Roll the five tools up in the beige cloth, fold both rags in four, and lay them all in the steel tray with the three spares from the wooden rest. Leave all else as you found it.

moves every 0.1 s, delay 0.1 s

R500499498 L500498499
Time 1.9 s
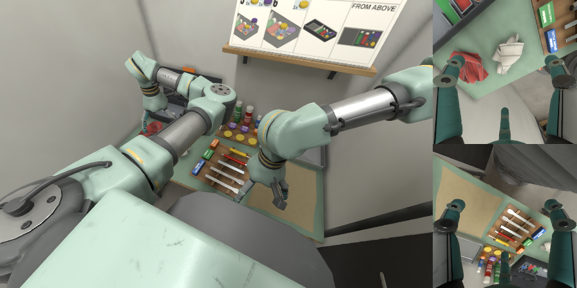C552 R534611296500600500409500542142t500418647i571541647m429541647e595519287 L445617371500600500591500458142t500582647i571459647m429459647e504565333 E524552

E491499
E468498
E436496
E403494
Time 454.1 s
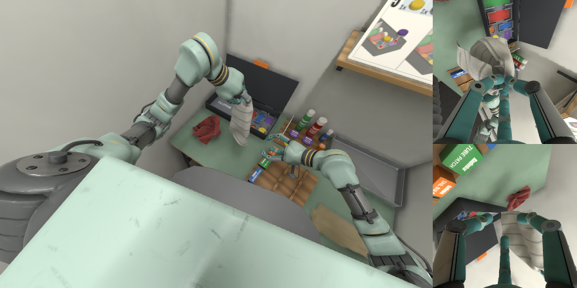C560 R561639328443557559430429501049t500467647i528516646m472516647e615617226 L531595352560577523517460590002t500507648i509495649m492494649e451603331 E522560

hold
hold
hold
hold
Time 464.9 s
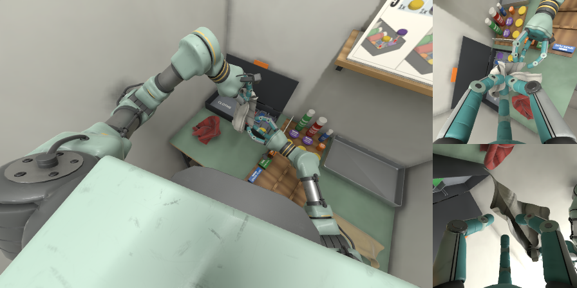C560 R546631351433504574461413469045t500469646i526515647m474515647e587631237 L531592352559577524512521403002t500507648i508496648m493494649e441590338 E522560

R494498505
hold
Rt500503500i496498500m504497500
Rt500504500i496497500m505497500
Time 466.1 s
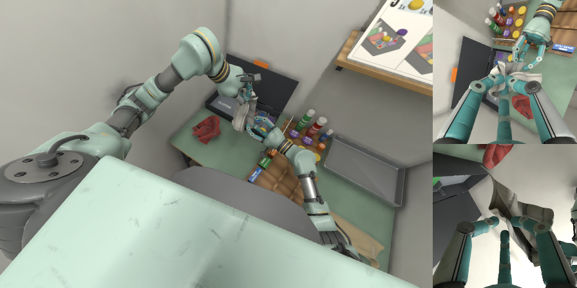C560 R545630352433504574461413469021t500481647i517510647m485509647e586631238 L531592352559577524512521403002t500507648i508496648m493493649e441590338 E522560

Rt500506500i495497500m505497500
Rt500506500i495497500m505497500
Rt500506500i495497500m505497500
Rt500506500i495497500m506497500
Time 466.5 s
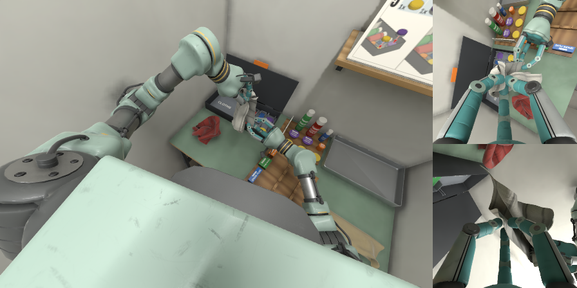C560 R545630352433504574461413469009t500487647i512507647m490506647e586631238 L531592352559577524512521403002t500507648i508496648m493493649e441590338 E522560

Rt500506500i495497500m506497500
Rt500506499i495497499m506496499
Rt500507499i493497499m507496498
Rt500507499i494497499m507496498
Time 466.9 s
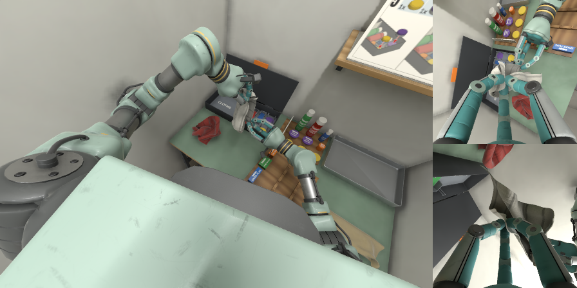C560 R545630352433504574461413469001t500493648i510506649m493503649e586631238 L531592352559577524512521403002t500507648i508496648m493493649e441590338 E522560

Rt500507496i490494494m511494493
Rt500519489i476485483m525486482
Rt500528480i465479469m536480468
Rt500531478i462478466m538479464
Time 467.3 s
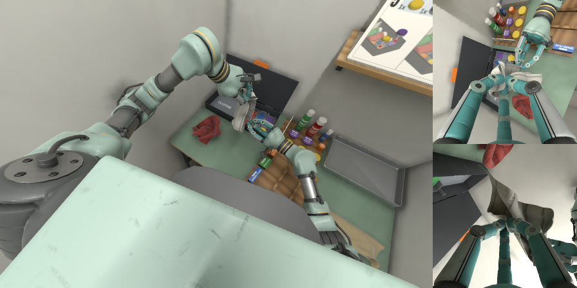C560 R545630352433504574461413469000t500493648i509506649m494503649e586631238 L531592352559577524512521403002t500507648i508496648m493493649e441590338 E522560

hold
hold
hold
hold
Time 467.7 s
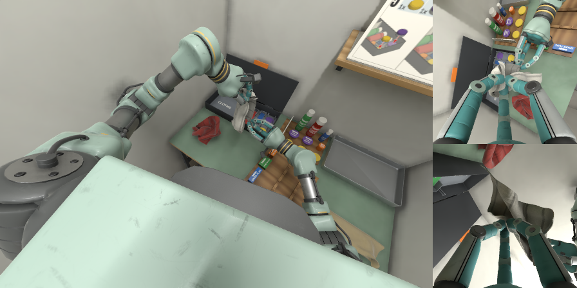C560 R545630352433504574461413469000t500494648i509506649m495503648e586631238 L531592352559577524512521403002t500507648i508496648m493493649e441590338 E522560

hold
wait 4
R502494495499501497500 L497501500501500499500
R506489492497502494500 L496504500501500498500e500513493
R509485489495503491500 L495506500501500498500
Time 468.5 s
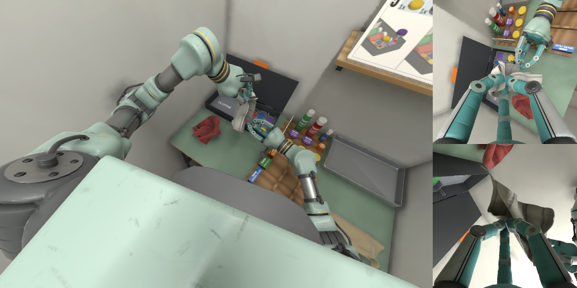C560 R545630352433504574460414469000t500494648i509506649m495503648e587631238 L531592353559577524512522403002t500507648i508496648m493493649e441590338 E522560

R510483488494503490500 L495507500501500498500
R512483487494502490500 L497506500502500498500
R512484487494502490500 L497507500501500498500
R512484487494502491500e519490499 L497506500501500497500
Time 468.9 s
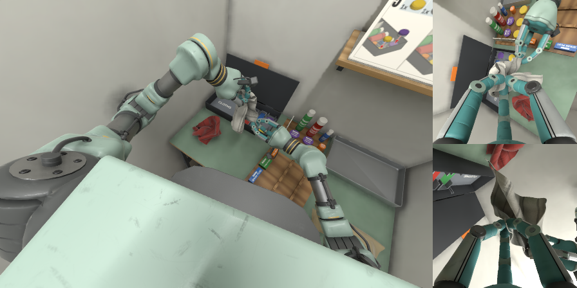C561 R542628347435516574451417475000t500494648i509506649m495503649e591629234 L524597352561575526514522403002t500507648i508496648m493493649e434596333 E522560

R511484487494502490500e516490500 L497506500
R511483488494502490500 L496506500501500497500
R510483488494502490500 L496507500502500498500
R507481490493503489500 L496508499502500498500
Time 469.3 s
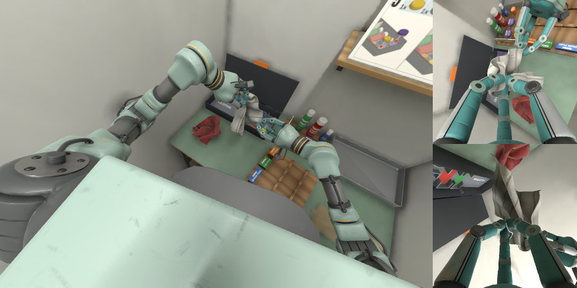C560 R553621344441530575440422483000t500494648i509506649m495503649e604623234 L529598353563573526513523404002t500507648i508496648m493493649e438599331 E522560

R503479493492503487500 L496509499501500498500
R499476495491504485500 L495510498501500497500
R498475496491504484500 L494510498501500497500
R498475496490505484500 L494510497501500497500
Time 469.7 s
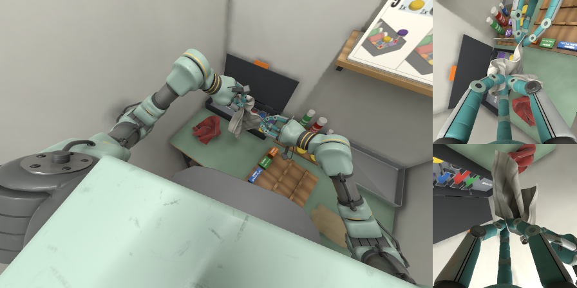C560 R554615342449545573428430493000t500494648i509506649m495503649e609618241 L528601353565571527513524404002t500507648i508496648m493493649e436604327 E522560

R498476496490505484500 L494510497501500498500
R498476496490505484500 L495510497501500498500e497516485
R498476496491504484500 L495510498501500498500
R498475496491504484500 L495511497501500497500
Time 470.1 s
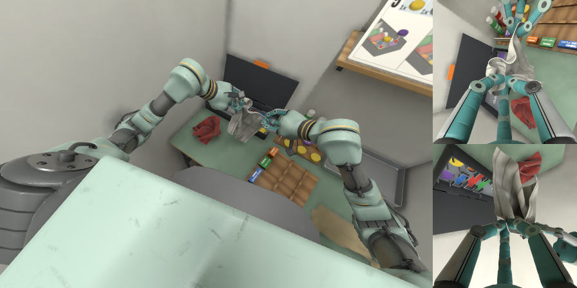C560 R554609341460559570418442502000t500494648i509506649m495503649e612611251 L526604353567569527514525404002t500507648i508496648m493493649e434607324 E522560

R498475497491504484500e504459548 L494510498
R498475497490504484500e502454548 L495510497501500497500
R497476497490504484500 L494510498502500498500
R498476496490505484500 L495511497502500497500
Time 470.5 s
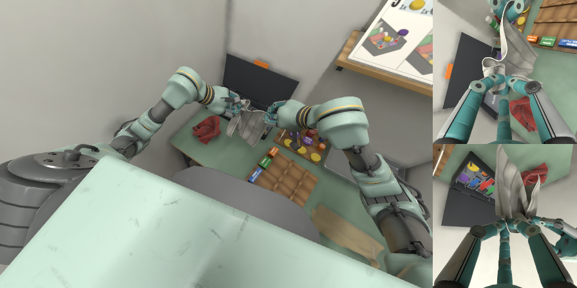C560 R554601340475572565410458511000t500494648i509506648m495503649e614598266 L525608353569567528515525404002t500507648i508496648m493493649e432612319 E522560

R498477496491504485500 L495510497
R500483497494503489500
R500489498 L498503498
hold
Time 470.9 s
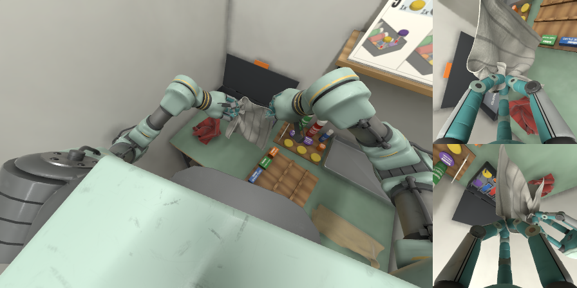C560 R554595339491581558405475519000t500494648i509506648m495503649e615581279 L523612352571565529515526405002t500508648i508496648m493493649e430615313 E522560

hold
hold
R500499498
hold
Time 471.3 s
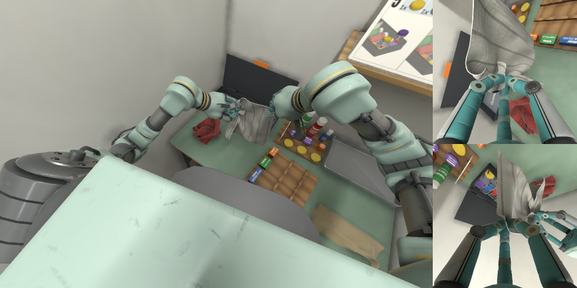C560 R554594339492582557405477520000t500494648i509506648m495503649e615578280 L523612352571565529515526405002t500508648i508496648m493493649e430615313 E522560

hold
hold
hold
hold
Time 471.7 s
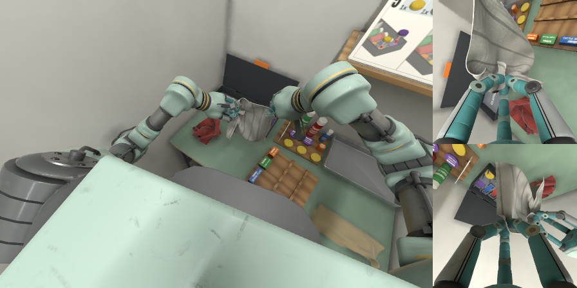C560 R554594339492582557405477520000t500494648i509506648m495503649e615578280 L523612352571565529515526405002t500508648i508496648m493493649e430615313 E522560

hold
hold
hold
hold
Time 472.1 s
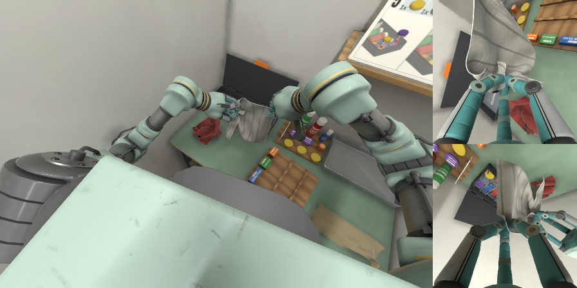C560 R554594339492582557405477520000t500494648i509506648m495503649e615578280 L523612352570565529515526405002t500508648i508496648m493493649e430615313 E522560

hold
hold
hold
hold
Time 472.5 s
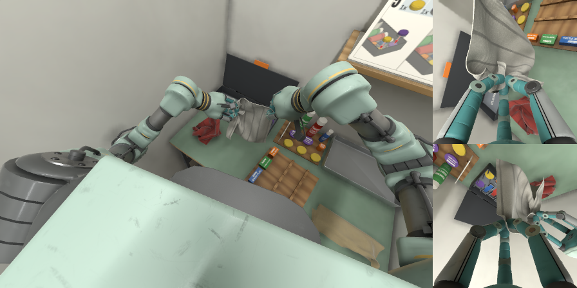C560 R554594339492582557405477520000t500494648i509506648m495503649e615578280 L523612352571565529515526405002t500508648i508496648m493493649e430615313 E522560

hold
hold
hold
hold
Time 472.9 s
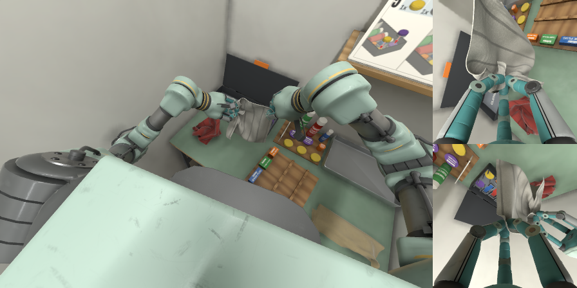C560 R554594339492582557405477520000t500494648i509506648m495503649e615578280 L523612352571565529515526405002t500508648i508496648m493493649e430615313 E522560

hold
Lt500473481i466518470m533522469
Lt500488490i482509485m517513484
Lt500509497i504497496m495500495
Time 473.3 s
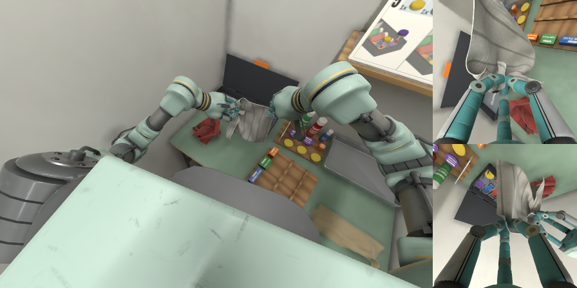C560 R554594339492582557405477520000t500494648i509506648m495503649e615578280 L523612352571565529515526405002t500508648i508496648m493493649e430615313 E522560

Lt500518499i514490499m485493498
Lt500519500i515489500m482492499
Lm485492502
Lt500504501i506496501m494497501
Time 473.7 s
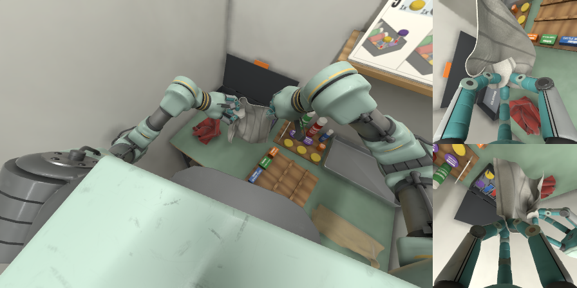C560 R554594339492582557405477520000t500494648i509506648m495503649e615578280 L523612352571565529515526405032t500525646i520489646m480488646e430615313 E522560

Li501499501
L498498498501501500500t500505500i505497500m495497500
L494496497504503500500t500506500i505497500m495497500
L490495495507505501500
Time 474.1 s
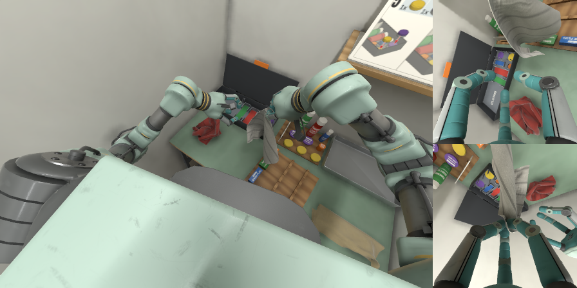C560 R554594339492582557405477520000t500494648i509506648m495503649e615578280 L523612352571565529515526405039t500528647i524486647m476486646e429615313 E522560

L487494494509506501500
L486494494509507501500
L486494494509507501500
L486494494509507501500
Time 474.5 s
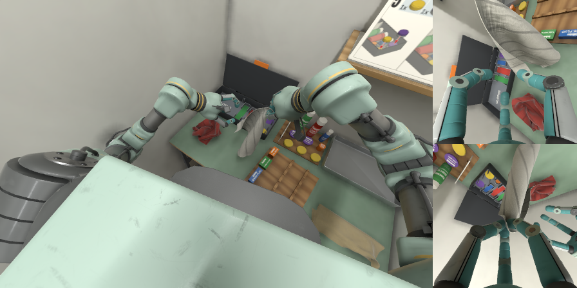C560 R554594339492582557405477520000t500494648i509506648m495503649e615578280 L519611351572562530508535407050t500533647i528483647m472484646e423615311 E522560

L486494494509507502500
L488496494511508502500
L486501496514508503500e489504486
L486506497517509502500
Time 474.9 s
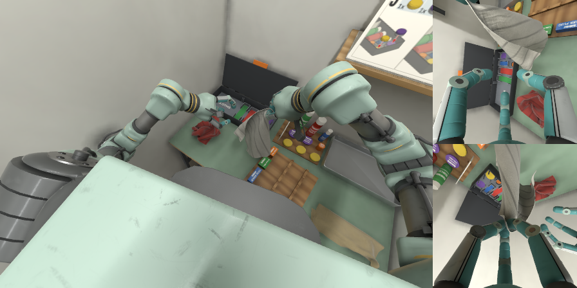C560 R554594339492582557405477520000t500494648i509506648m495503649e614578280 L516609349573561530500544410050t500533647i528483647m472484646e418614309 E522560

L488510496518510502500
R496498499500501499500 L493511496519511503500
L497511496519510503500
R501500500500500500500 L501500501500500501500
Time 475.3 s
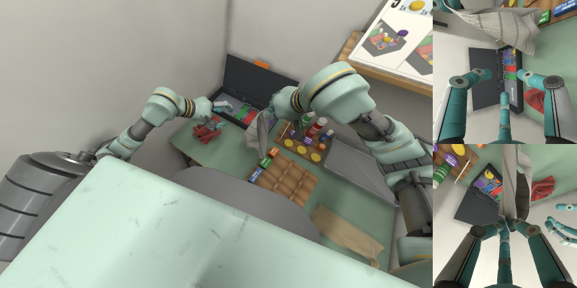C560 R547596338492582557404477518000t500494648i509506648m495503649e609580282 L506613348575557534493558419050t500533647i528483647m472484646e410618301 E522560

hold
hold
R499498499
hold
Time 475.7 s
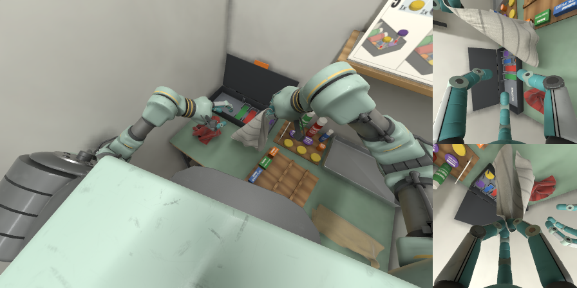C560 R547596339492582557404477518000t500494648i509506648m495503649e609580281 L506613348574558534493558419050t500533647i528483647m472484646e410618302 E522560

hold
hold
hold
hold
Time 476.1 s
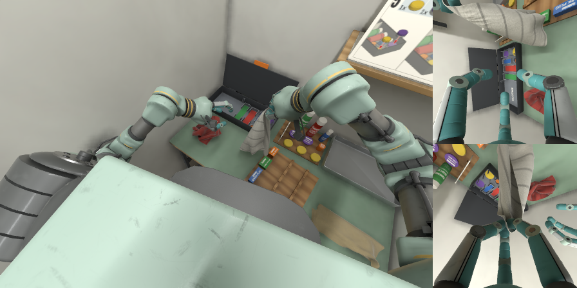C560 R547596339492582557404477518000t500494648i509506648m495503649e609580282 L506613348574558534493558419050t500533647i528483647m472484646e410618302 E522560

hold
hold
hold
hold
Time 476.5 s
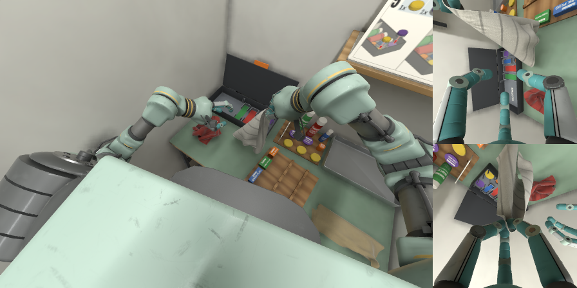C560 R547596339492582557404477518000t500494648i509506648m495503649e609580282 L506613348574558534493557419050t500533647i528483647m472484646e411618302 E522560

hold
hold
hold
hold
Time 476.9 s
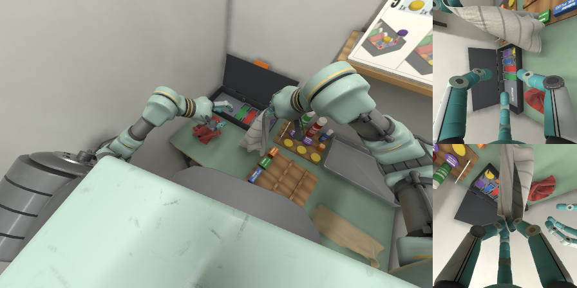C560 R547596339492582557404477518000t500494648i509506648m495503649e609580282 L506613348574558534493558419050t500533647i528483647m472484646e411618302 E522560

hold
hold
hold
hold
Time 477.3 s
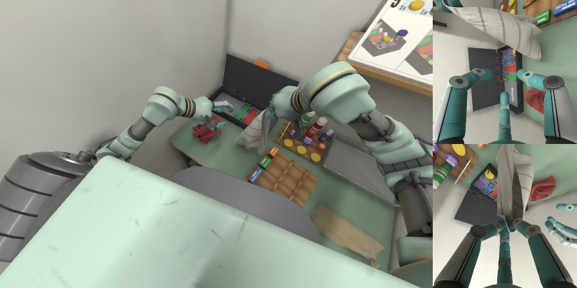C560 R547596339492582557404477518000t500494648i509506648m495503649e609580282 L506613348574558534493558419050t500533647i528483647m472484646e411618302 E522560

hold
hold
hold
hold
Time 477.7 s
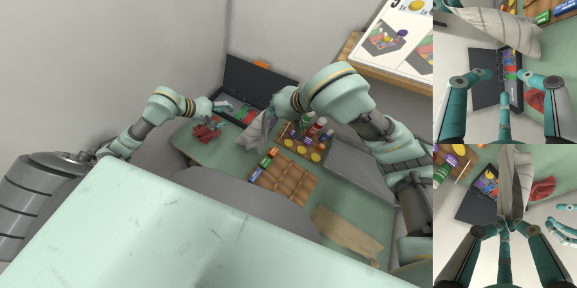C560 R547596339492582557404477518000t500494648i509506648m495503649e609580282 L506613348574558534493558419050t500533647i528483647m472484646e411618302 E522560

hold
hold
hold
hold
